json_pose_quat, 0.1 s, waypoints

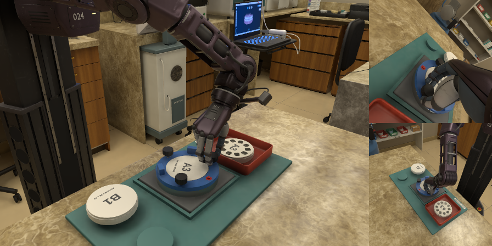R 544 -144 65, 0 1 -100, -32 -95 -1, 25, tips 11 20 104, 20 58 105, 6 57 105, -9 36 47, -18 35 43. Base. Camera 699 -678 427, -34 82 -45, 92 39 0
{"arm": {"position": [0.544, -0.144, 0.065], "rotation": [0.005, -0.986, 0.165, 0.003], "gripper": 0.025, "thumb": [0.011, 0.020, 0.104], "index": [0.020, 0.058, 0.105], "middle": [0.006, 0.057, 0.105], "ring": [-0.009, 0.036, 0.047], "little": [-0.018, 0.035, 0.043]}, "base": [0.000, 0.000, 0.000]}

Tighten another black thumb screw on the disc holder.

{"arm": {"rotation": [0.005, -0.987, 0.160, 0.004], "gripper": 0.034, "thumb": [0.012, 0.015, 0.104], "index": [0.020, 0.062, 0.105], "middle": [0.005, 0.062, 0.105], "ring": [-0.009, 0.035, 0.049], "little": [-0.018, 0.034, 0.045]}}
